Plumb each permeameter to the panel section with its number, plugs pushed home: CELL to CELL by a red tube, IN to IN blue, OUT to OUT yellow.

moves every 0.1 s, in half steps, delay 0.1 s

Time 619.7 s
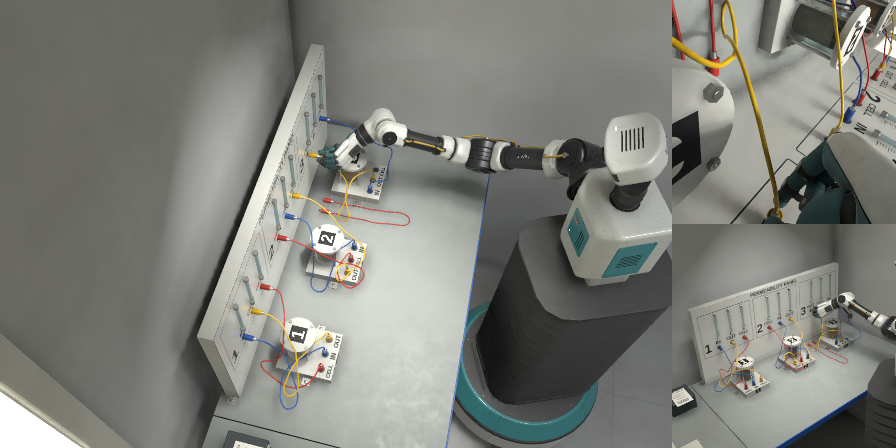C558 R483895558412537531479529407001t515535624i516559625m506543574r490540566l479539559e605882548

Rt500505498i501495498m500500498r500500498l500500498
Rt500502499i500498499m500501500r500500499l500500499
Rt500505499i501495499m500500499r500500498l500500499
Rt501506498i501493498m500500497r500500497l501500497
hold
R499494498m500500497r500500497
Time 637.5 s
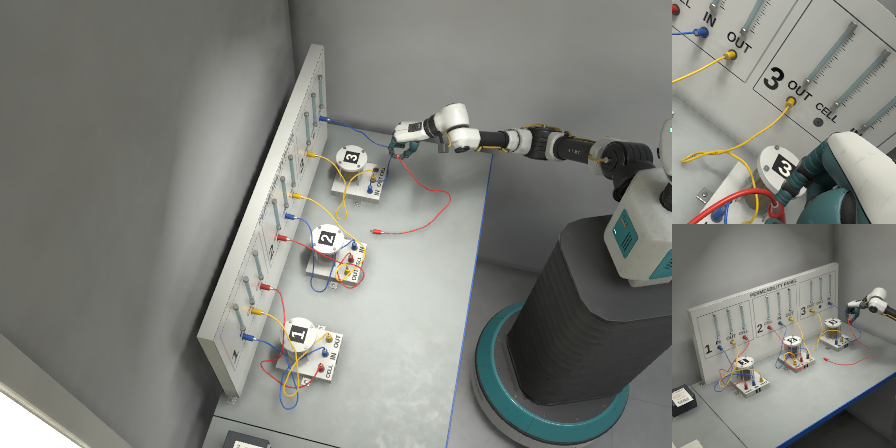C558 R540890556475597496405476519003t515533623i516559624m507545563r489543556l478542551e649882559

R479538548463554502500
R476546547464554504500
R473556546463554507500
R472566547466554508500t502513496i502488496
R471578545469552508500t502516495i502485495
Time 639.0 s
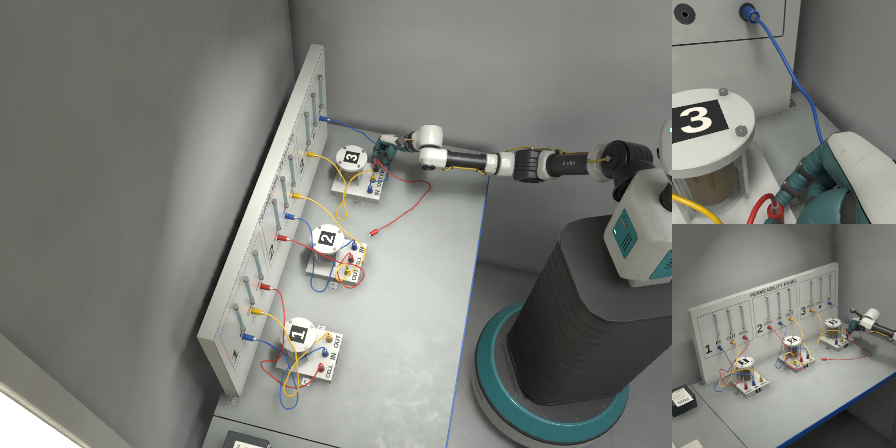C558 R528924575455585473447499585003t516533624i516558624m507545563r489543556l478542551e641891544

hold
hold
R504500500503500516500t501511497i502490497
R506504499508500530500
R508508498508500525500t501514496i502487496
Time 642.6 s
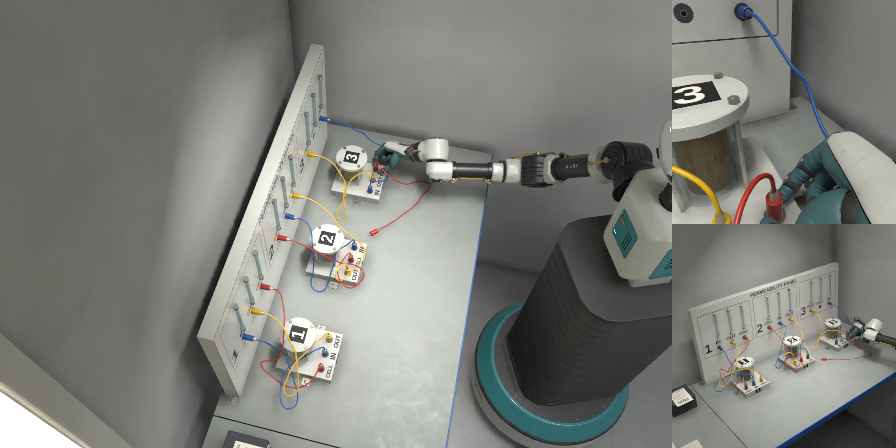C558 R529930574443579476448488584010t519530623i515565625m507545564r490542557l478542551e647895543

R521446507i500502500m500500506r500499504l501499504
R521448507m500500506l500500502
R515460504m499499505r500500502l500500502
R509476500t499500500m499499504
Rm500500502r500500502
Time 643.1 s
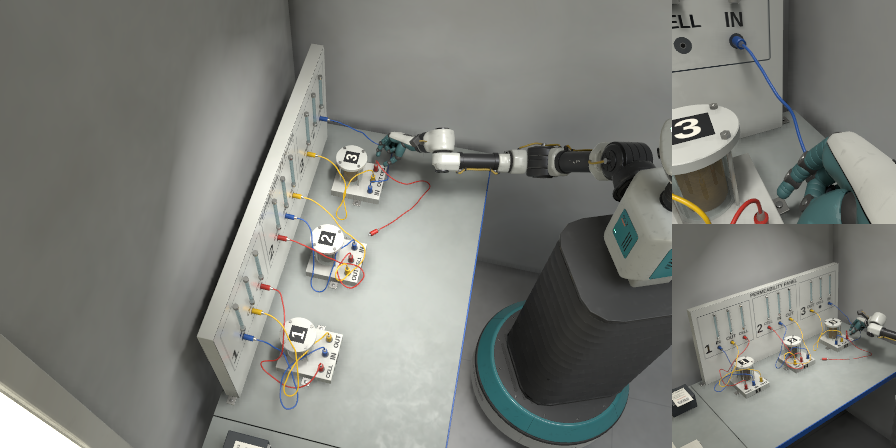C558 R532920576443579476448488584015t516526624i516568625m506543572r490541562l478540557e652893549

Rm500501502r500500502l500500502
Rr500500502
Rr500500502
R507490492501498497500t500502500i500499500l501499501
R515478484502492495500t501511498i501490498m500500498r500500499l501500499
R524458466506482488500t500503500i500497500m500500499r500500501l501500500
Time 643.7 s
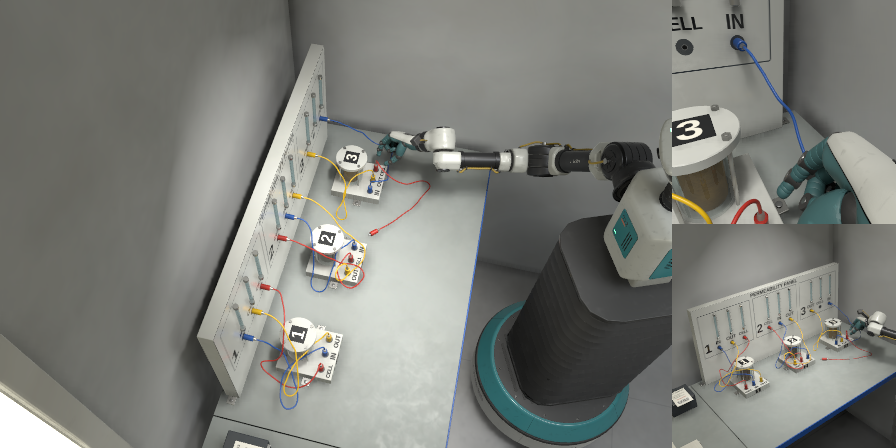C558 R533919575444580476447488584014t515527624i516568625m506544574r490540565l478539559e652892550

R534440446509468482500t501512497i501488497m500500498r500500499l500500499
R542430426514456478500t500495501i499504501m500500501r500500501l500500501
R543430415514448478500t499495501
R542438411514444478500t499492502
R535444412513440481500
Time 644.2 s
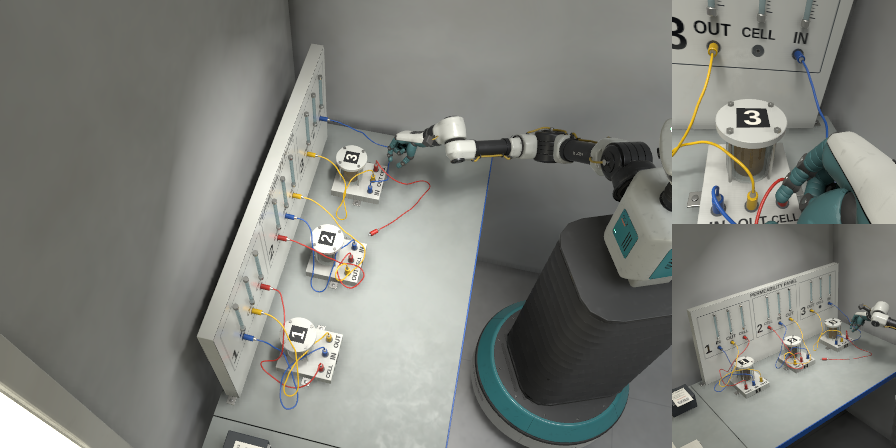C558 R542906561465589470423491563010t515529624i516565625m506544574r490540566l478539559e657886560

R532452414513438485500
R526458416513436489500
R525464417513436494500
R520468422512436497500
R519474424510438502500
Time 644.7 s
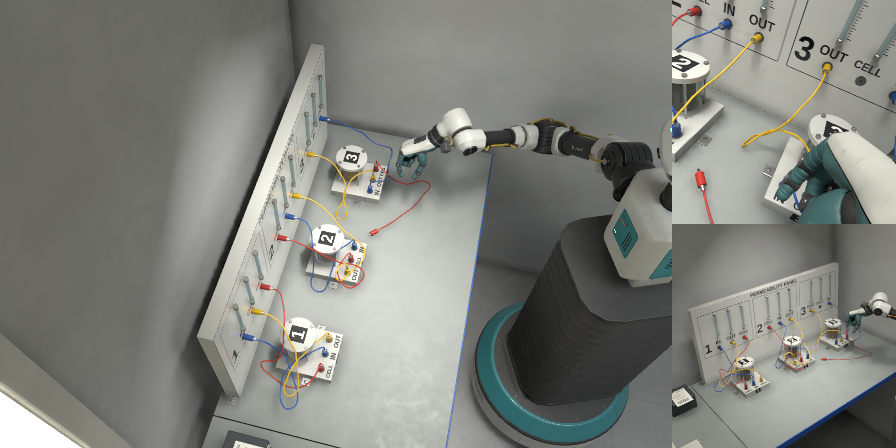C558 R550897541490595470402495517013t515527624i515566625m506544574r490540566l478539559e655880564

R515478430509438505500
R514484433510438506500
R512486437509438509500
R511492439508438512500
R508496443507440514500
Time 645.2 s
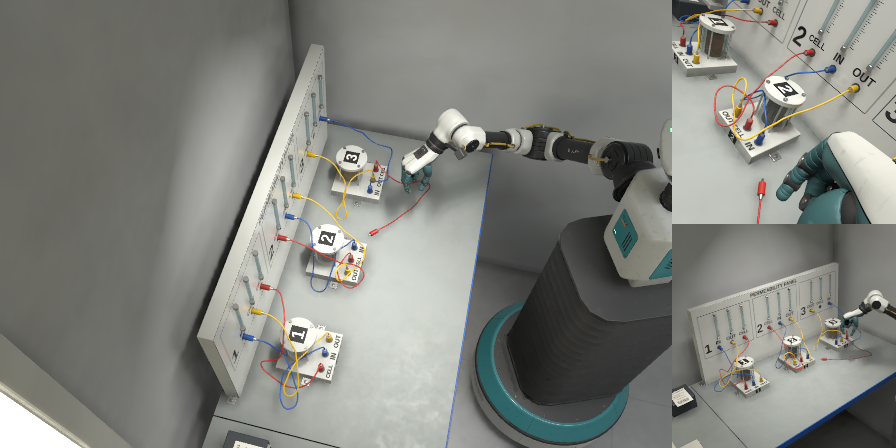C558 R553894525500597475406491466013t515527624i515566625m506544574r490540566l478539559e648882559

R507500446508440516500
R506502448507440519500
R505504451506440522500
R502508454505442524500
R500512458503444525500
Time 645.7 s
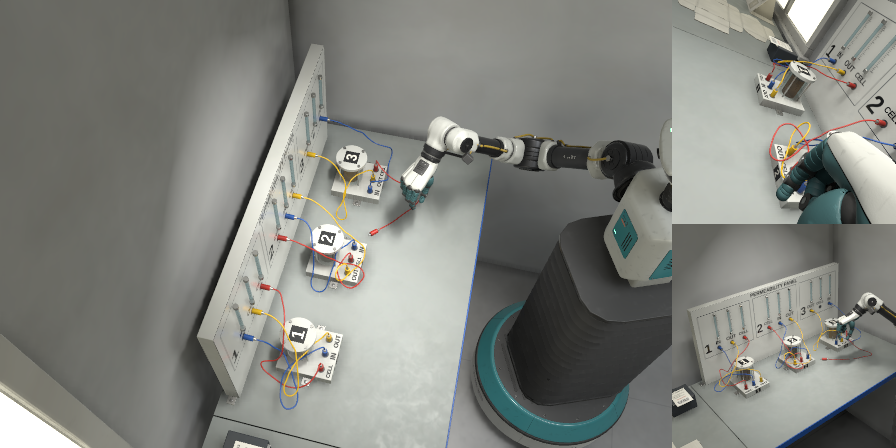C558 R554895513496598480436482425013t515527624i515566625m506544574r490540566l478539559e642885551

R499516461503446525500
R498518468503454521500
R498514477502466517500
R498508487501480511500
R500502496
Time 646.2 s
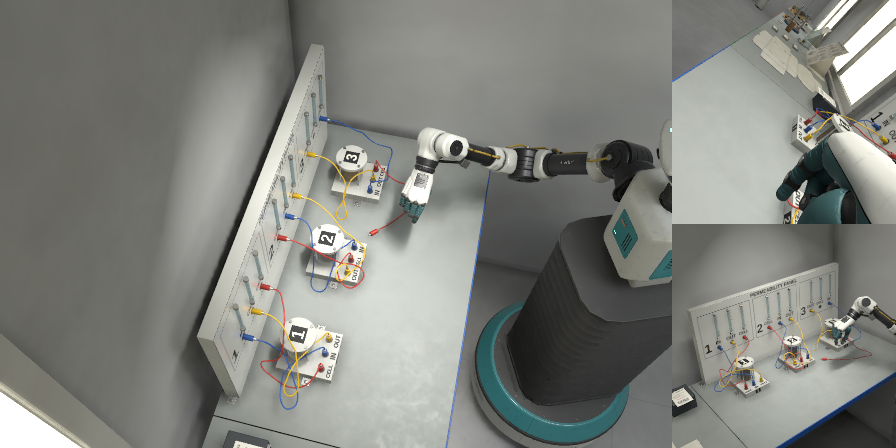C558 R553899506487597479471476407013t515527624i515566625m506544574r490540566l478539559e636888543

hold
R501496497500500500500
hold
B501499500
B506493500
R502498499 B516482499
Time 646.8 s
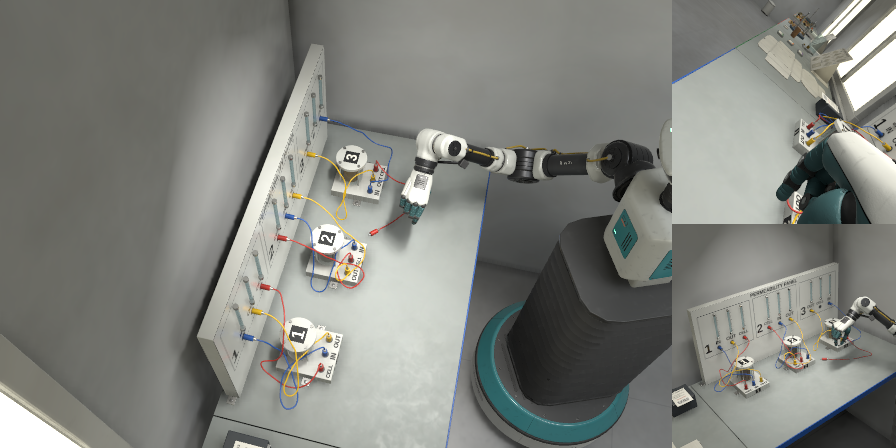C558 R552899506486597479474476407013t515527624i515566625m506544574r490540566l478539559e636888542

B526470499
B534462498
B537458499
B535461499
B528468499
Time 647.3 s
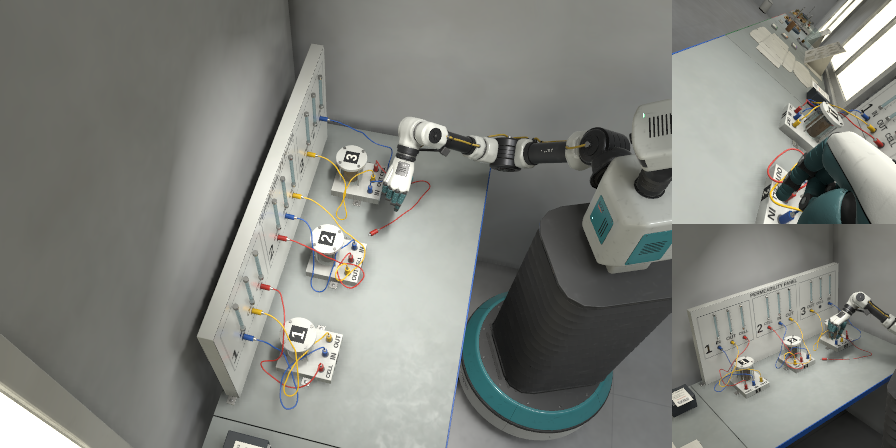C558 R537900519486597479473476407013t515527624i515566625m506544574r490540566l478539559e621888555

B517481499
hold
hold
hold
hold
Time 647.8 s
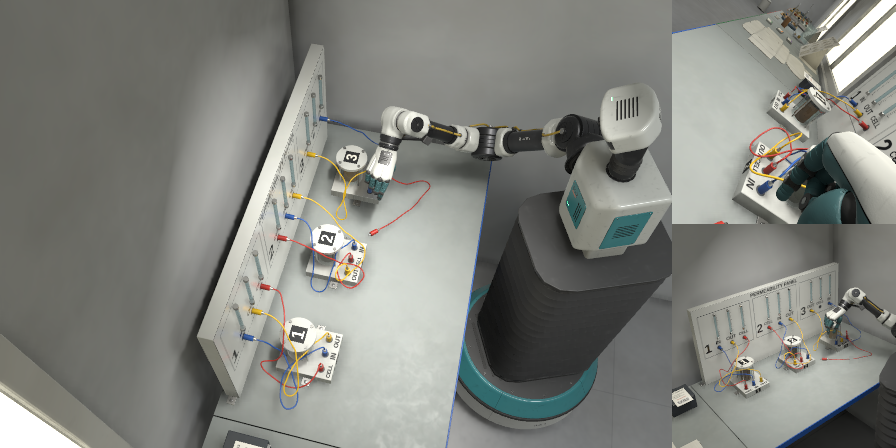C558 R529899527486597479473476407013t515527624i515566625m506544574r490540566l478539559e613888563

hold
hold
hold
hold
hold
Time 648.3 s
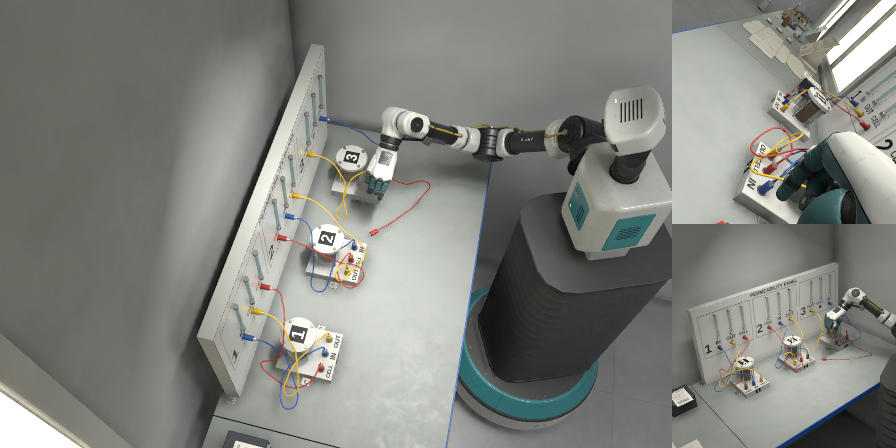C558 R528900527486597479473476407013t515527624i515566625m506544574r490540566l478539559e612888563

hold
hold
R501500497501494506500
R503502496501486515500
R505508493502472528500
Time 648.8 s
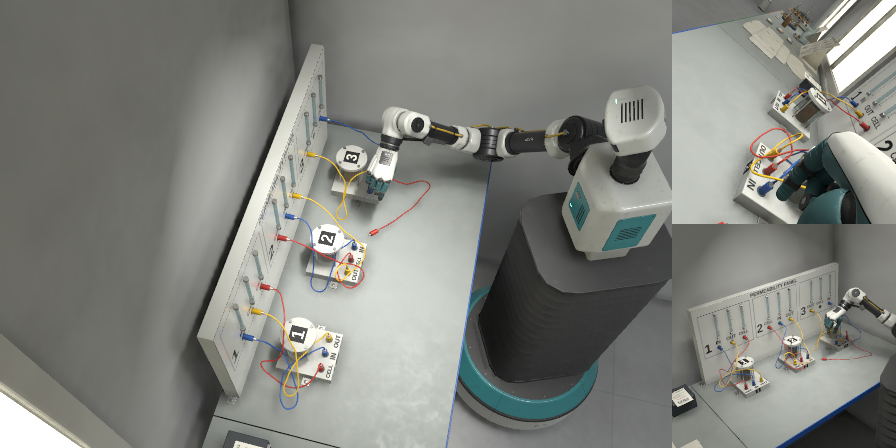C558 R529900527486597479474476406013t515527624i515566625m506544574r490540566l478539559e612888563

R509516491505464538500
R508526489505458547500
R507534488504458549500
R507542488503460552500
R507546488503462552500
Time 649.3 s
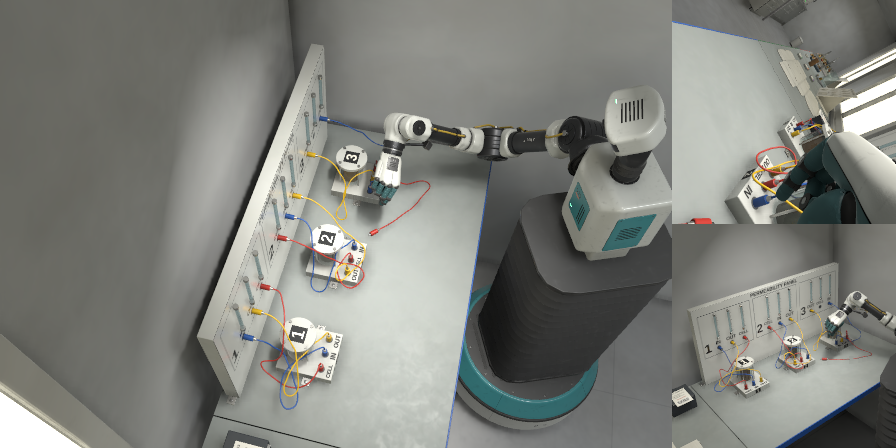C558 R529905525463589474509476403013t515527624i515566625m506544574r490540566l478539559e616890565

R508552489505464551500
R510556489504466549500
R511560490504470549500
R511558490502474546500
R510548493502480537500
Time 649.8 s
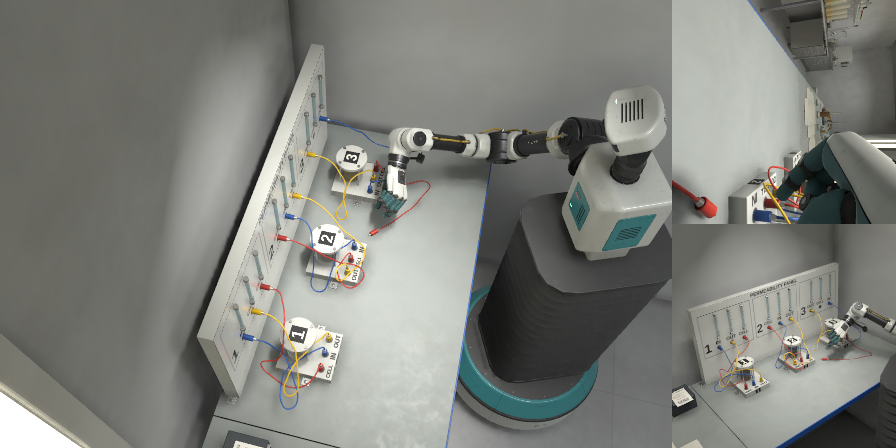C558 R529917522439570462544490411013t515527624i515566625m506544574r490540566l478539559e624895565

R508534494501486526500
R505518496
hold
hold
hold
